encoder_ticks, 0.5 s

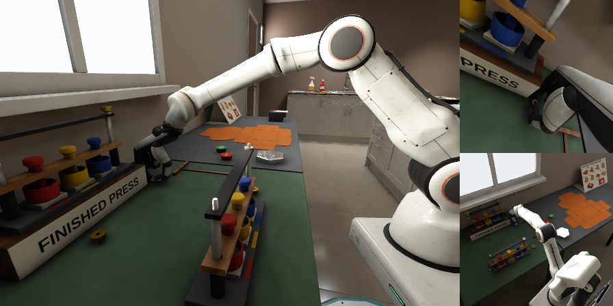R joints 18 37 78 -13 33 -2, 795 -222 2, 0 0 -100, 93 -36 0, 4, tips 24 47 155, 25 82 157, 9 62 95, -14 59 85, -30 57 77. Torso joints 411. Base. Camera 509 453 337, 4 -94 -33, -100 -4 0
2250,2467,2936,1902,2420,2030,4,24,47,155,25,82,157,9,62,95,-14,59,85,-30,57,77,411,0,0,2048

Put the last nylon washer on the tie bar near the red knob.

2262,2369,2949,1939,2517,1906,0,25,50,154,26,79,155,9,62,96,-14,59,86,-30,58,76,411,0,0,2048
